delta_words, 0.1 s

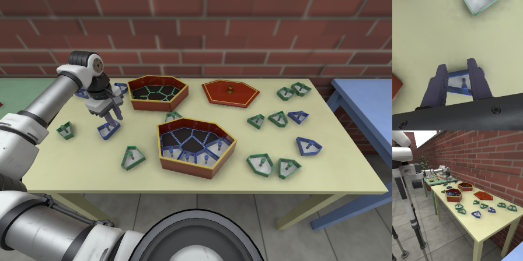R -297 476 452, 1 100 0, -39 0 -92, 28. Base. Head 0 50. Camera 582, 0 76 65, 100 0 0

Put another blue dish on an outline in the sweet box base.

R left 45 down 9 away 23 tipaway 0 B500500500
